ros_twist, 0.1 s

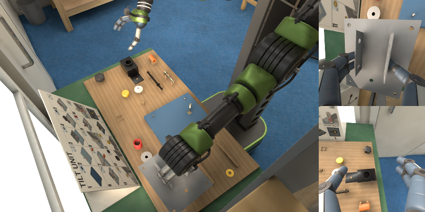R 511 -337 219, 68 -19 -71, -4 -98 22, 110, tips 0 -64 145, 12 62 147, -12 62 146. L 650 269 140, 25 -12 -96, -97 -7 -24, 63, tips 0 41 145, 12 -40 147, -12 -39 146. Base. Camera 793 457 886, -27 -49 -83, -85 53 -4

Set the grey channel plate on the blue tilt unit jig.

right_twist: {linear: {x: 0.000, y: 0.000, z: 0.000}, angular: {x: 0.00, y: 0.00, z: 0.00}}
right_gripper: {position: 0.110}
right_thumb: {thumb_x: 0.000, thumb_y: 0.000, thumb_z: 0.000}
right_index: {index_x: 0.000, index_y: 0.000, index_z: 0.000}
right_middle: {middle_x: 0.000, middle_y: 0.000, middle_z: 0.000}
left_twist: {linear: {x: -0.017, y: -0.024, z: -0.005}, angular: {x: -0.04, y: 0.05, z: 0.38}}
left_gripper: {position: 0.049}
left_thumb: {thumb_x: 0.000, thumb_y: 0.000, thumb_z: 0.000}
left_index: {index_x: 0.000, index_y: 0.000, index_z: 0.000}
left_middle: {middle_x: 0.000, middle_y: 0.000, middle_z: 0.000}
cmd_vel: {linear: {x: 0.000, y: 0.000}, angular: {z: 0.00}}
